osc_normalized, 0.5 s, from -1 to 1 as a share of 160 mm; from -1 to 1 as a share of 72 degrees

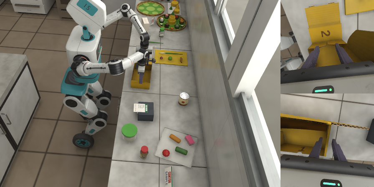R 472 -98 91, 1 0 -100, -5 -100 0, 36. L 479 121 80, 1 0 -100, 100 -5 1, 61. Base. Camera 478 -1505 1434, 0 69 -73, 100 6 5

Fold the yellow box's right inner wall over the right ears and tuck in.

[0.002, 0.001, 0.025, 0.004, 0.000, 0.000, 1.00, 0.000, 0.000, 0.000, 0.000, 0.000, 0.000, 0.03, 0.000, 0.000, 0.000]
